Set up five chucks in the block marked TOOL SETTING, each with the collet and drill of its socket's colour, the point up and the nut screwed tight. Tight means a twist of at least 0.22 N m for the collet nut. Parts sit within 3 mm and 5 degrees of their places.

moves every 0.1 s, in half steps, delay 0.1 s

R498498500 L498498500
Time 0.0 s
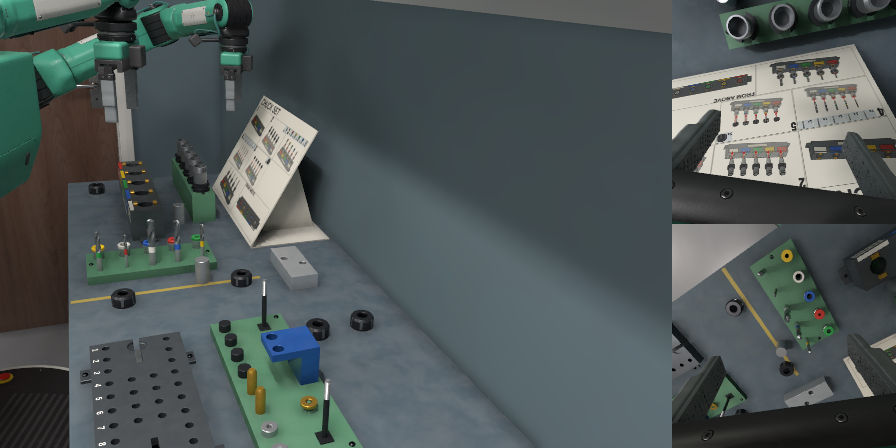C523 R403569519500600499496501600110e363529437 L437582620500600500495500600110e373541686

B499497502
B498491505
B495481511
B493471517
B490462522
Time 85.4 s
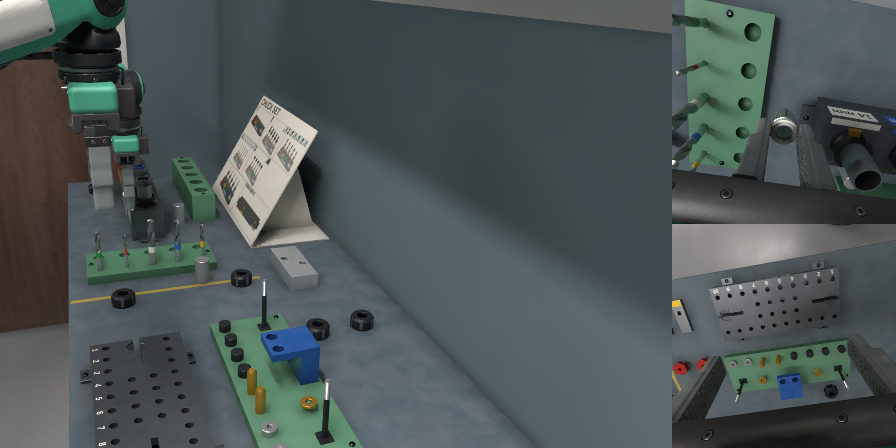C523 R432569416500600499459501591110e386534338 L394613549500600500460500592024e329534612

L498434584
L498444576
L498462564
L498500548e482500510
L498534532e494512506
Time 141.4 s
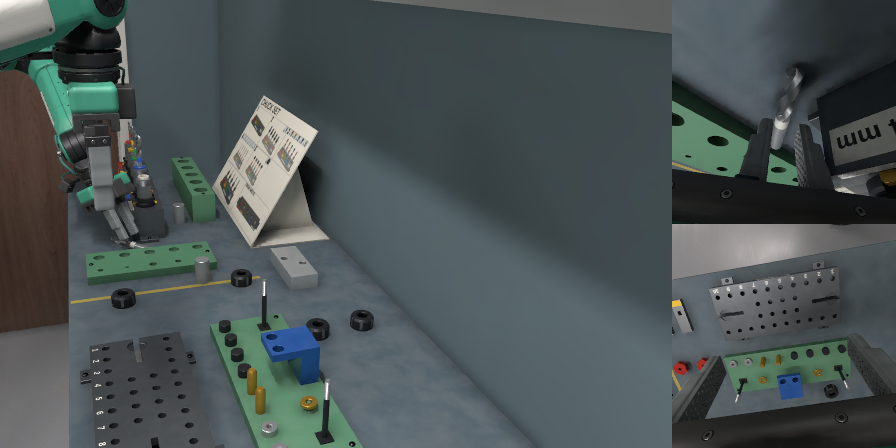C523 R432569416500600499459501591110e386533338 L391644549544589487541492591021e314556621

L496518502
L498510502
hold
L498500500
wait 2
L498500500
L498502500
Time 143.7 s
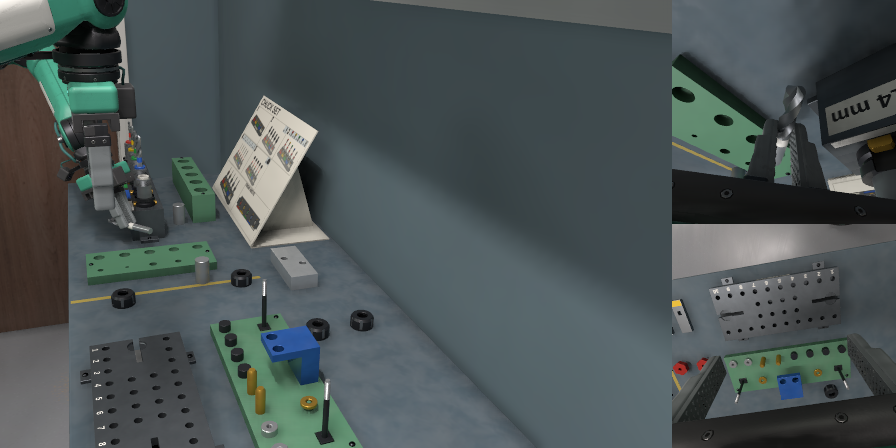C523 R432569416500600499459501591110e386533338 L390632548540590483536501593013e311549622

L494436498476484522500
L496444502478484522500
L498446508478484522500
L500440516478482524500
L504428522480482526500
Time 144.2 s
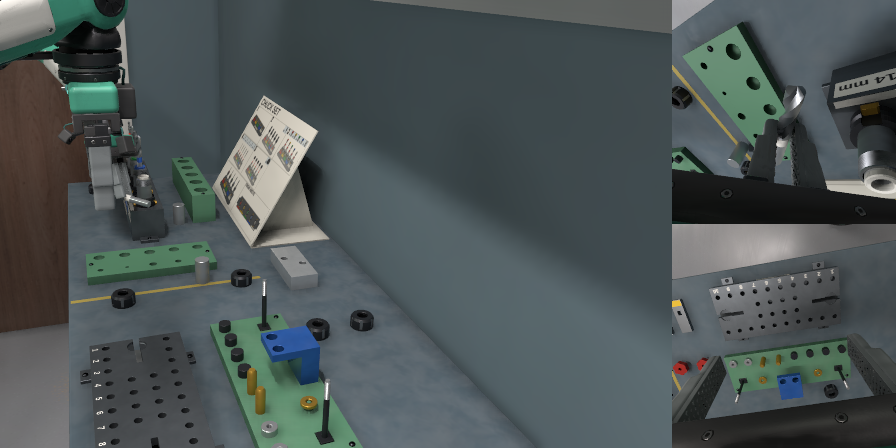C523 R432569416500600499459501591110e386533338 L390618549527592470521524595013e308542623

L506422524482484526500
L506420524482484524500e496476498
L504418524482484526500e498476498
L504416526484484528500e504480496
L504418526484484528500e512478492
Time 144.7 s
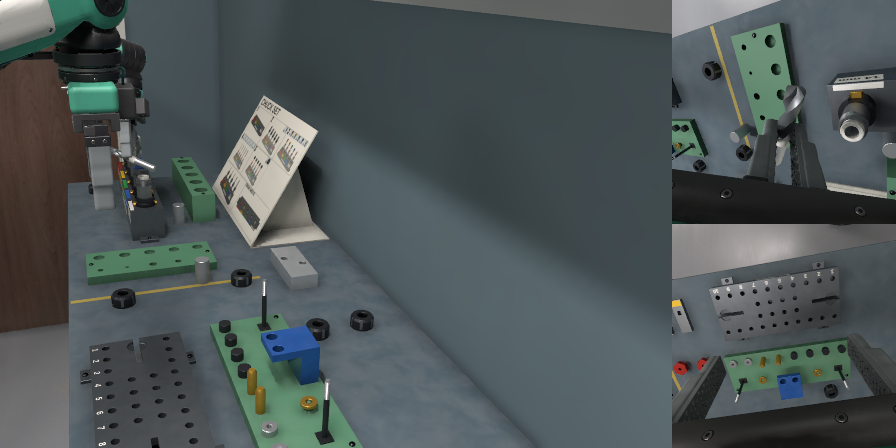C523 R432568416500600499459501591110e386533338 L392596556509590457495544590013e305535624

L506418526486484528500
L506418526486486528500
L504418526488486530500
L504420526490486530500e526474484
L506420526490486530500e528470482
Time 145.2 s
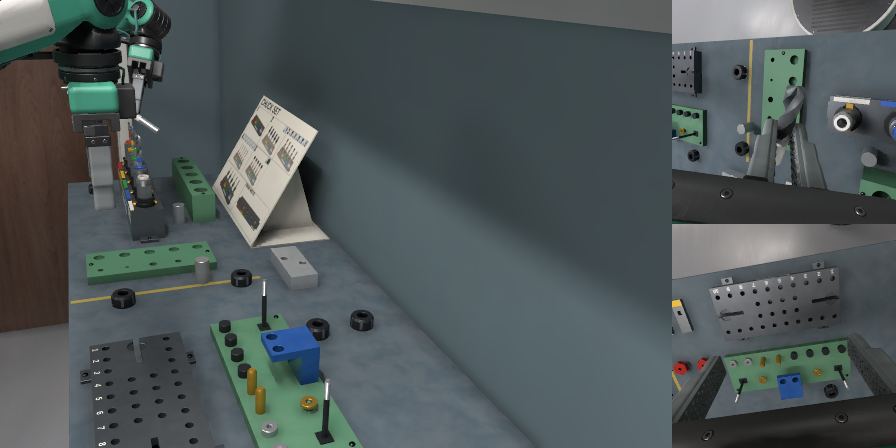C523 R432569416500600499459501591110e386534338 L394574564493584446470550581013e309529621

L504426524490486532500
L502436522492486532500
L502456520492486532500
L502478516494488532500
L498516510494488534500
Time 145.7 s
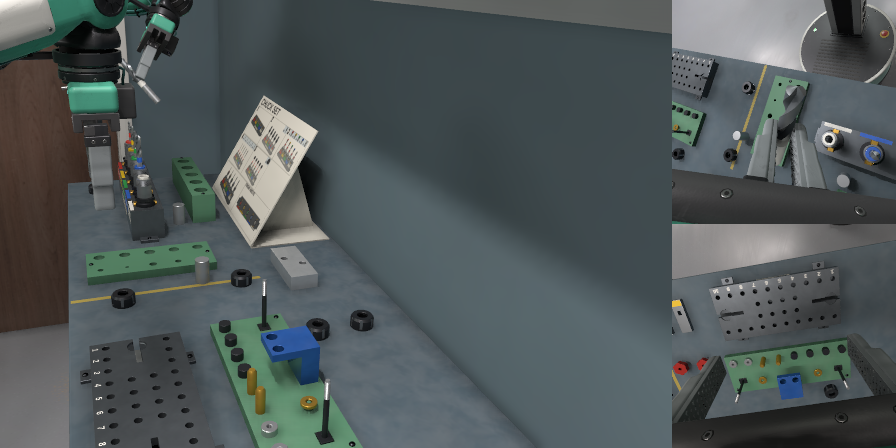C523 R432569416500600499459501591110e386533338 L396560569477574437446544572013e316525617

L496548504494490534500e532522488
L494570500496490534500
L492576498498490534500
L492580498498490534500
L494578500498492534500e534544486
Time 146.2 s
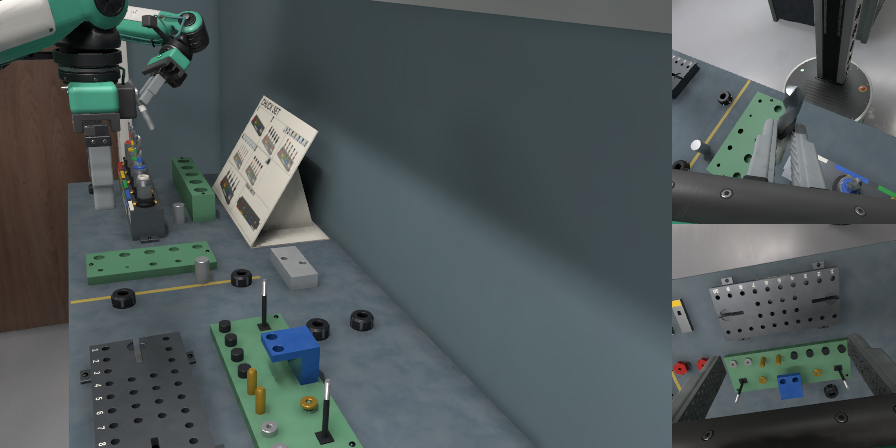C523 R432569416500600499459501591110e386534338 L395578569462562431428527564013e323534615

L494570500500492534500e538538482
L494560500500494534500e540534478
L494550498502494534500
L494536498502496532500
L494524500500498520500
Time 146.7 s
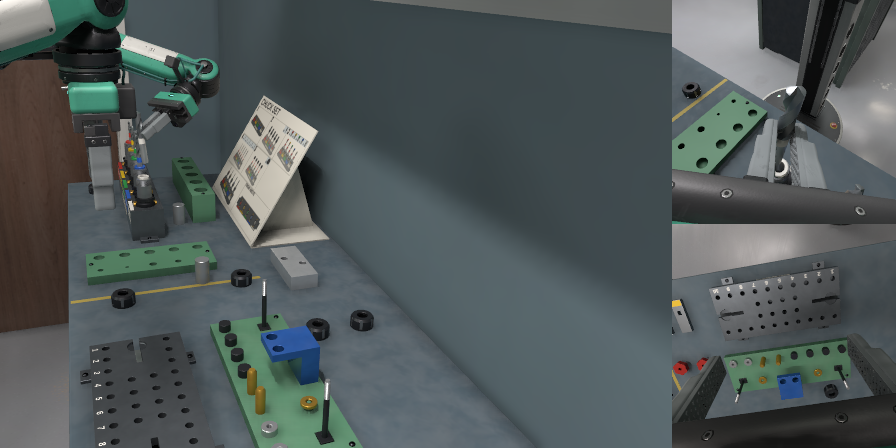C523 R432569416500600499459501591110e386534338 L394593569448547429420502560013e332543611

L496514500
L498506500
L496500500500500500500
hold
hold
